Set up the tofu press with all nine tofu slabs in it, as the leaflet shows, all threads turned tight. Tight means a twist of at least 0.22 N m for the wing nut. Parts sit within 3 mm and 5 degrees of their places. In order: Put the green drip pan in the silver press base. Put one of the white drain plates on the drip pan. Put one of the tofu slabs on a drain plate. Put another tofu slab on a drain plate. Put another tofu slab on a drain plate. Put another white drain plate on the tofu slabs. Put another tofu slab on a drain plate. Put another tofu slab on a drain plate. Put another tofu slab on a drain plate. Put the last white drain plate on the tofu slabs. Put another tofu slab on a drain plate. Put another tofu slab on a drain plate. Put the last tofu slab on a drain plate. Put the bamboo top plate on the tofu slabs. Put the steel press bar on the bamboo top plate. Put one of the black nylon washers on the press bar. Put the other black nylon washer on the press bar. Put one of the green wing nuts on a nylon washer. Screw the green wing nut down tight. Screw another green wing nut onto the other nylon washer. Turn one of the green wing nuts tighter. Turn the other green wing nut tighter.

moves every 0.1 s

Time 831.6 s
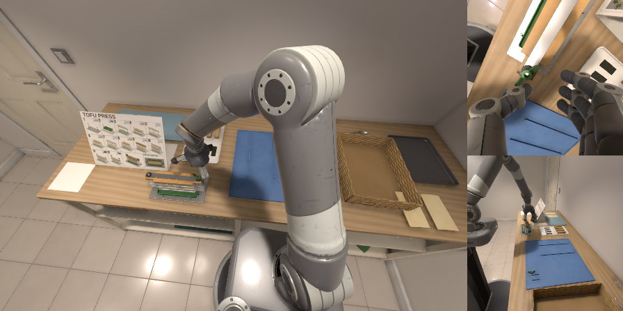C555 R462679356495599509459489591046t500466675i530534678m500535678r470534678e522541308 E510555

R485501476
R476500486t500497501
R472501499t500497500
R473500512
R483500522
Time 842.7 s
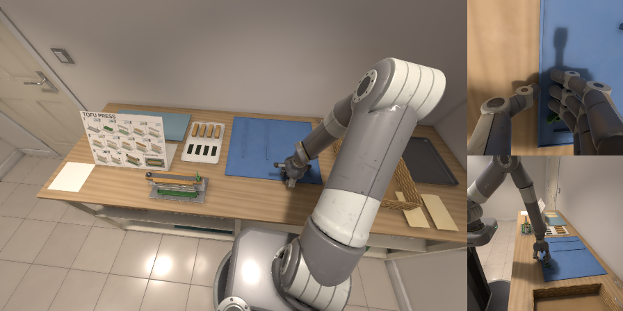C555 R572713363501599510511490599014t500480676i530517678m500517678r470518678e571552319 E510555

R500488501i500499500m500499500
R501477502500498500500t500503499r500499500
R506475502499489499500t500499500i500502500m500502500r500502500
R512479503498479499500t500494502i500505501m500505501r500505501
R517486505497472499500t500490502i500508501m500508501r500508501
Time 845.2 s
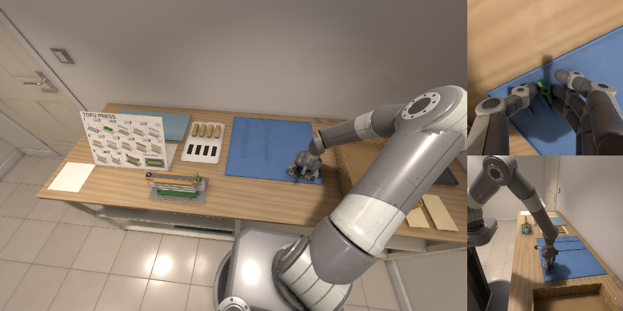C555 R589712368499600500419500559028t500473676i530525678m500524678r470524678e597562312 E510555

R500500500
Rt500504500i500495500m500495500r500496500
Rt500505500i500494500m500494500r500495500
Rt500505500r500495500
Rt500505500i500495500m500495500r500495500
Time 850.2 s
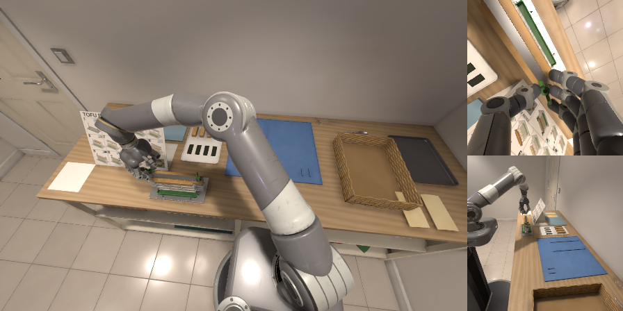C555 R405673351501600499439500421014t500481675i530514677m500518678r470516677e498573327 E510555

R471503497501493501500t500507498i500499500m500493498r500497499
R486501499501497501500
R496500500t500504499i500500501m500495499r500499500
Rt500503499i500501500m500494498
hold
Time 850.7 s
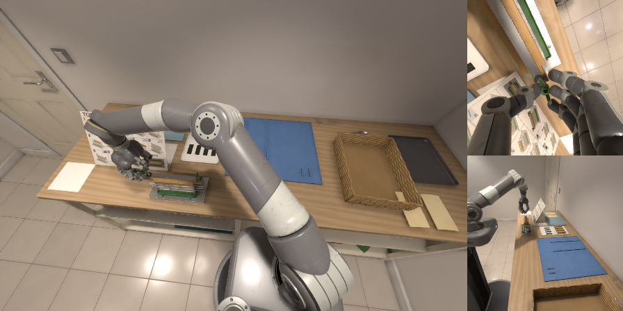C555 R399673351500600500443500418014t500481675i530514677m500518678r470516677e491578325 E510555

R501501501t500502500i500501500m500495498
R504506506t500501500
R507512510r500499500
R506513508m500496499
R503510502i500501500
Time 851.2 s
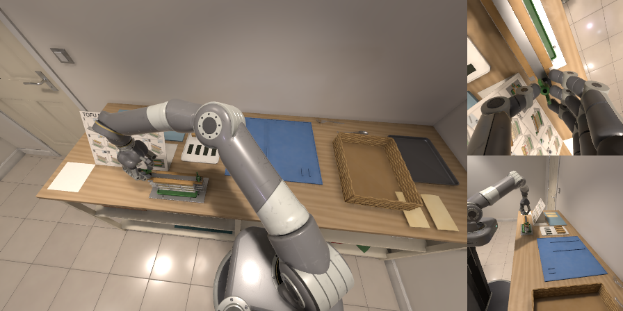C555 R401678354500600500442500418015t500480676i530514677m500518678r470516678e492580326 E510555

R501508500m500497499
R500507501r500500499
hold
Rm500496499
Rr500499500
Rt500502499
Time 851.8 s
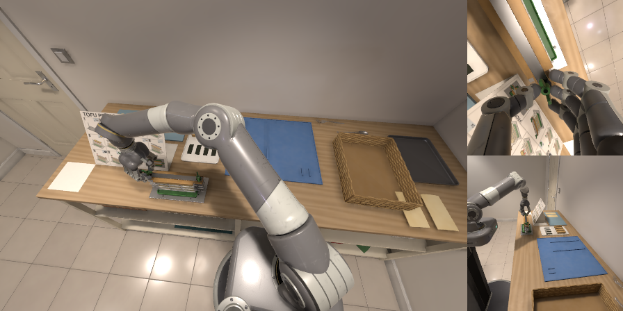C555 R401680354500600500442500418015t500481676i530515677m500519678r470517677e492581327 E510555

Rm500496499
Rt500501500m500499500r500499500
R501499500499500500500t500499500i500501500m500501500r500501500
R501498501497500502500t500497500i500503500m500502500r500502499
R501497501495500504500t500496500i500504500m500503499r500504499
R501496501495500504500t500495500i500505500m500504500r500505500
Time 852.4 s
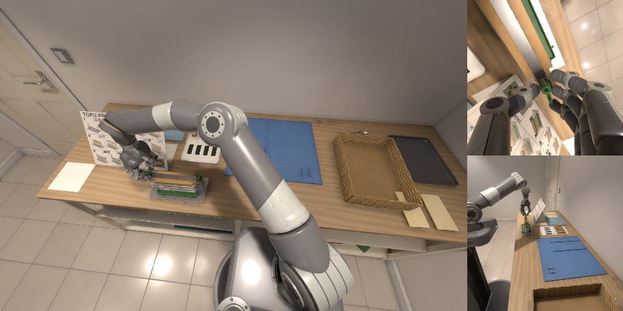C555 R401679354496600495443494418021t500478676i530518677m500522678r470520677e493582329 E510555

R501496498495500503500t500488500i500513500m500512499r500514500
R505498487497499502500t500486500i500516501m500514500r500517501
R509500476m500511500r500512501
R501499471m500505500r500505501
R488499472t500497500
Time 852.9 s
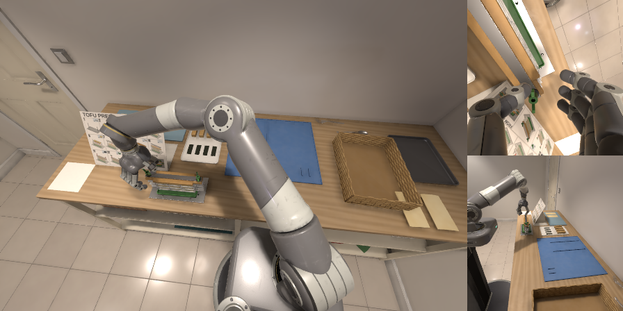C555 R401679344494599492443490418049t500463676i530534678m500535678r470535678e497578330 E510555

R476500480t500499500e481508493
R470500492e476516492
R472500507e475520492
R479500520t500502500
R493501529
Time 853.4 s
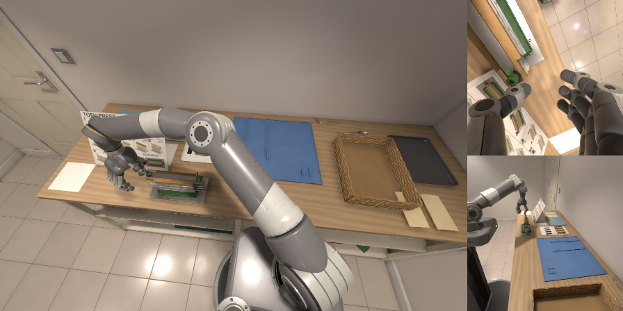C555 R389679346495599491443489418048t500464676i530534678m500535678r470535678e486586326 E510555

R507501530t500501500
R521500523t500499500
R529500512
R529500496t500498500
R524500482
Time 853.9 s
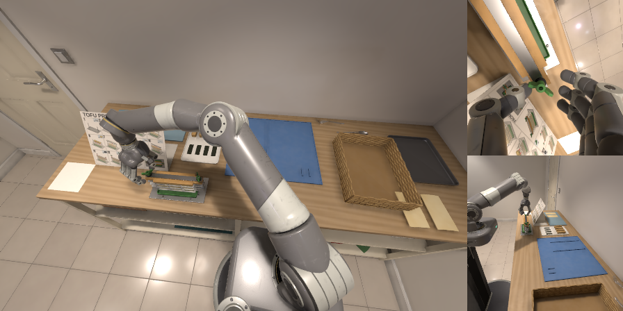C555 R401679351494599491444489418048t500464676i530534678m500535678r470535678e494583330 E510555

R511499473t500498500
R498499470e501493497
R484500476
R475500486
R471500499
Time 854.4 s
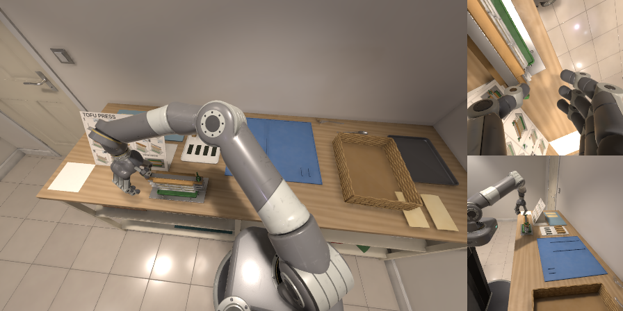C555 R395679340494599491443490418051t500460676i530534678m500535678r470535678e493580328 E510555

R473501511t500503500
R483500524
R497501530t500502500
R513501529
R524500521
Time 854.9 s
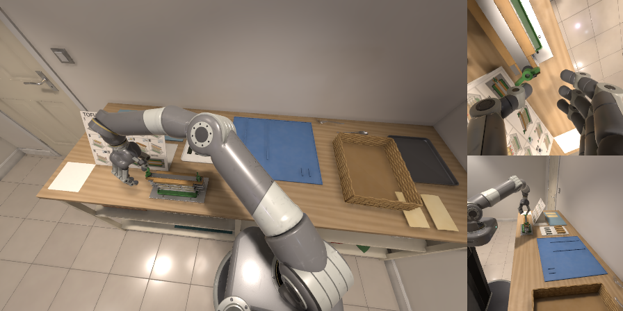C555 R393679352494599491443490418046t500465676i530534678m500535678r470535678e486588326 E510555

R529499506t500498500
R528499491e529482511
R520500479t500497500
R508500472
R493500472
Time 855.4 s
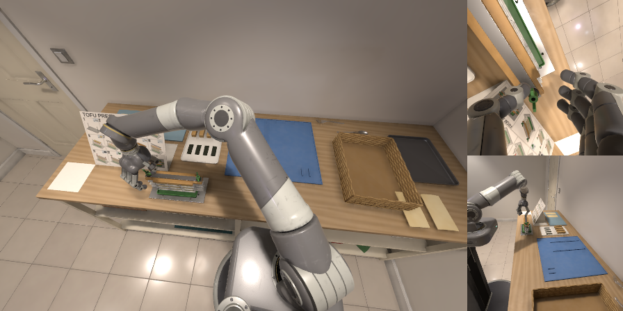C555 R402679345494599492443490418050t500462676i530534678m500535678r470535678e498579330 E510555

R481500476
R473500489
R471500503t500503500
R477500516500498500500
R488500526500495500500t500503500
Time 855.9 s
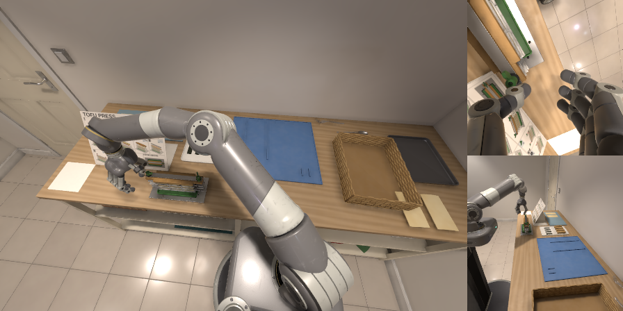C555 R390679344495599491445490417048t500464676i530534678m500535678r470535678e487585326 E510555

R504501529500494501500
R518501527500494501500
R528500515500494501500
R532500501500494500500t500498500
R527500486501494500500e526482509
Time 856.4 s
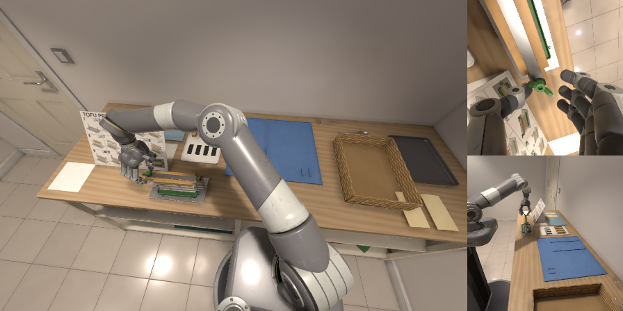C555 R401679352495599490455489411047t500465676i530534678m500535678r470535678e493584330 E510555

R519500476500494500500t500497500
R505500471500494499500
R491499472500494499500
R478500480499494500500
R473500492499494500500t500502500
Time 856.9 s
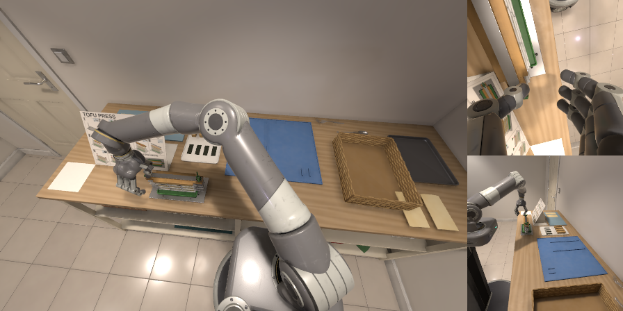C555 R398679340496599490465489407051t500460676i530534678m500535678r470535678e494580329 E510555

R475500507500494500500t500503500
R479500519500494500500t500503500
R493501528500494500500t500502500
R508501531500494500500
R523500524500494501500
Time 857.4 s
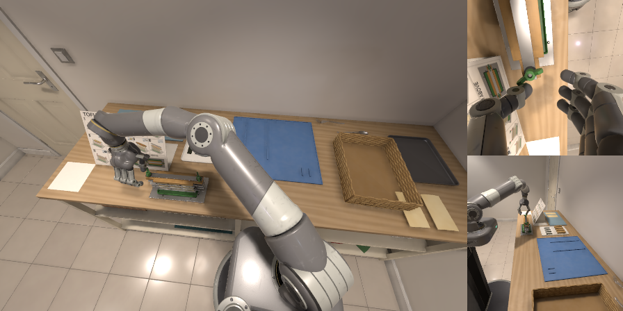C555 R394679350498599489476489403046t500465676i530534678m500535678r470535678e486588326 E510555

R531500512500494501500t500498501
R530500496501494500500e529483512
R525499483500494500500
R514500474500494500500t500498500
R502500471500495499500
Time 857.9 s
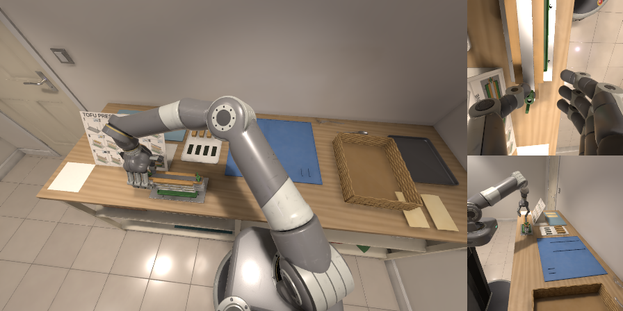C555 R406680344498599490488490401050t500461677i530534678m500535678r470535678e499580331 E510555

R487500475500495499500t500500499
R476500484499494500500t500502499
R473500498499494500500
R474500511500493500500t500504499
R483501523500493500500
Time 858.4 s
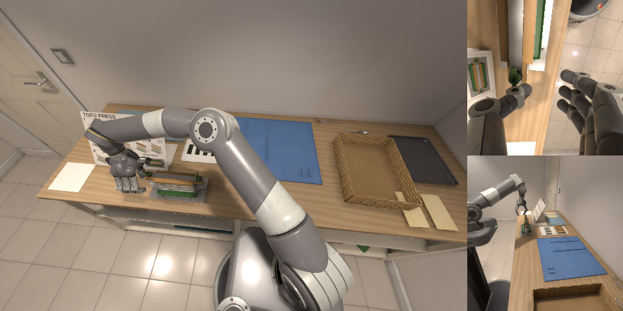C555 R395680342500599489499489401046t500465675i530534678m500535678r470535678e489585327 E510555

R496501530500494500500
R514501530500494501500t500498501
R525500522500494501500t500502501i500496500m500496500r500495500
R530500506500494500500t500510501i500488500m500488500r500487500
R527500495502495500500t500511501i500488500m500488500e526484510
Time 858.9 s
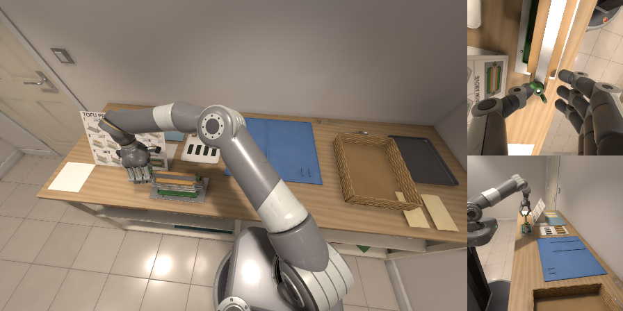C555 R404680351501599490511490401037t500469676i530528678m500528678r470528679e493585330 E510555

R514501501506497500500t500498500i500488500m500488500r500487500
R500501511509499501500t500502499i500500499m500500499r500499499
R494501510507500501500t500510497i500496499m500496499r500495499
Rt500518495i500494498m500494498r500494498
Rt500502500i500498500m500497500r500497500
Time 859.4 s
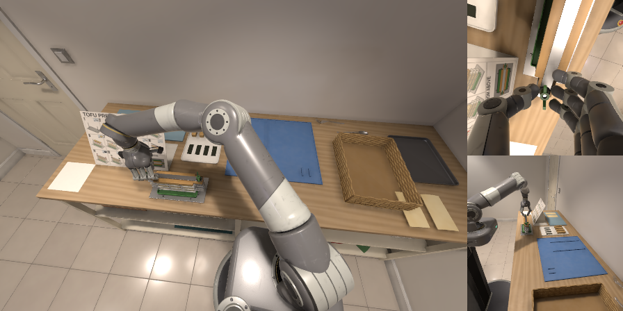C555 R405681354500600499513499401015t500481674i530519677m500519677r470518677e496582330 E510555

Rt500502502i500497501m500497501r500497501
Rt500499503i500498501m500498501r500499501
Rt500502501
Rt500503499r500497499
R501500500500502500500t500502500r500500499
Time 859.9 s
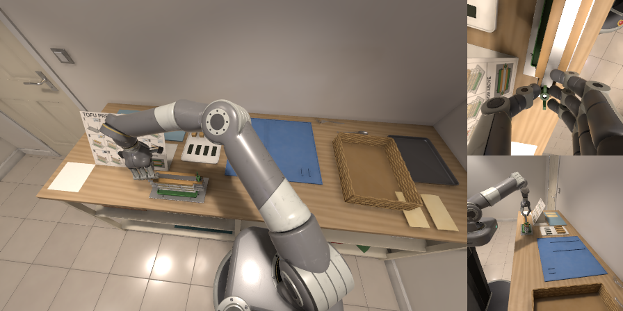C555 R404681354500600499512499401013t500481675i530516678m500517678r470515678e496582330 E510555

R500500499500506500500t500505498i500498499m500498499r500498499
R500500499500510500500t500509497i500496499m500496499r500496499
R500500498500512500500t500500501i500500501m500500501r500501500
R501500498500514500500i500501501m500501501r500502501
R500499498500516500500t500496502
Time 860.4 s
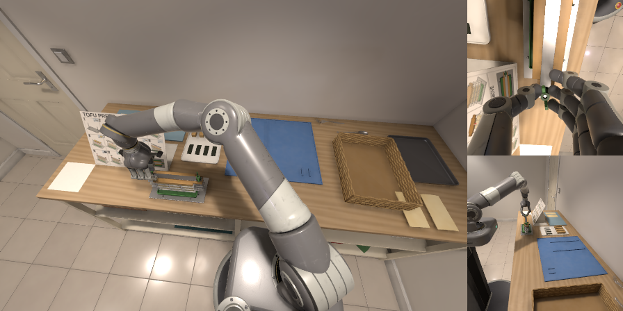C555 R405681354500600499490499400010t500482676i530515678m500516678r470517678e495581330 E510555

R500500498500514500500
R500500498500510500500
R500500499500507500500
R500501499500506500500r500498500
R500501499500506500500
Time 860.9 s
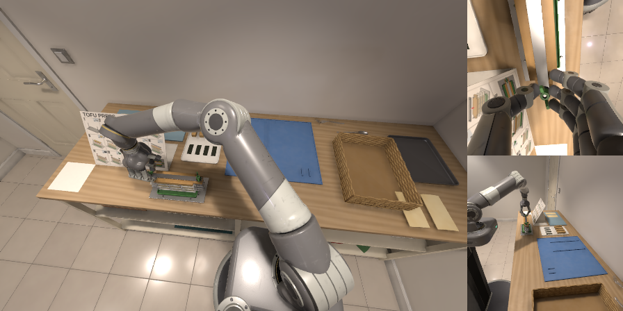C555 R404680353500600500474499403013t500480677i530516678m500516678r470518679e495580329 E510555

R500500499500505499500t500501499r500497499
R500500499500508499500t500502499
R500501499500513500500r500496499
R499500499500516500500t500503499
R499500498500517500500r500496499e500501500
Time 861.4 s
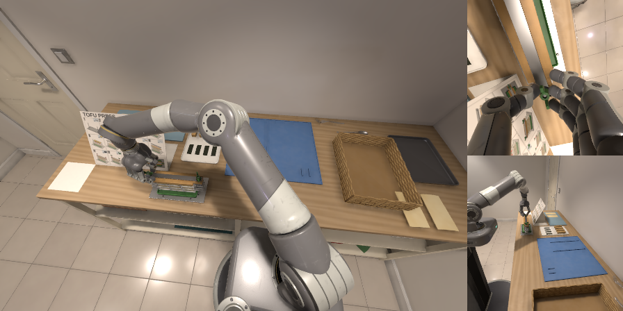C555 R404680352500600499454500411013t500480676i530516678m500516678r470518679e494579328 E510555

R499500499500515500500t500503499
R500500499500510500500
R500500500500507500500t500504499r500496498
R499500500500506500500r500495498
R499500500500506500500
